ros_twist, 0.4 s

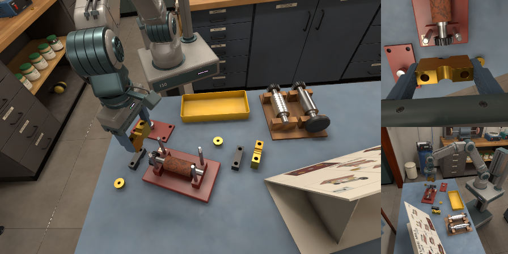R 601 -189 158, 1 -1 -100, 76 -65 1, 72. Camera 947 -120 548, -62 11 -77, 32 94 -12

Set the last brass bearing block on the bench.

twist: {linear: {x: -0.104, y: -0.124, z: -0.136}, angular: {x: 0.00, y: 0.00, z: 0.00}}
gripper: {position: 0.062}
